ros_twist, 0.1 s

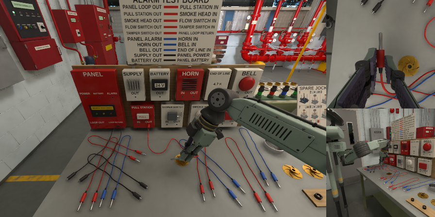R 586 21 156, -14 36 -92, 93 36 0, 13. Base. Camera 243 22 569, 82 20 -53, 24 -97 0

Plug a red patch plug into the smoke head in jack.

twist: {linear: {x: 0.166, y: -0.064, z: -0.034}, angular: {x: -0.02, y: 0.01, z: -1.71}}
gripper: {position: 0.000}
cmd_vel: {linear: {x: 0.000, y: 0.000}, angular: {z: 0.00}}
